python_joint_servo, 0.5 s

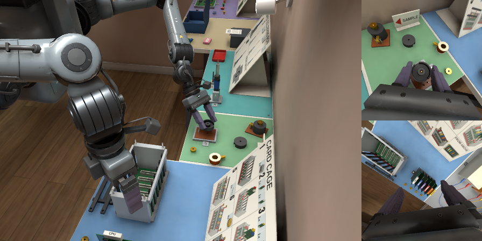R joints -14 131 19 115 -70 34 -96, 415 -402 330, 4 0 -100, 76 -65 3, 94. L joints 91 47 -123 114 -17 -27 -79, 524 121 71, 54 -41 -74, -61 -79 -1, 49. Torso joints 580. Base. Camera 625 -726 825, -18 73 -66, 98 21 -3
right.servo_j([-0.244, 2.282, 0.333, 1.999, -1.218, 0.596, -1.674])
right.gripper.move(0.094)
left.servo_j([1.590, 0.824, -2.155, 1.994, -0.290, -0.466, -1.381])
left.gripper.move(0.049)
torso.move(0.580)
base.move(0.000, 0.000, 0.000)

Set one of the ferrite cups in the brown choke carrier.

left.servo_j([1.560, 0.814, -2.161, 1.970, -0.257, -0.467, -1.407])
left.gripper.move(0.045)
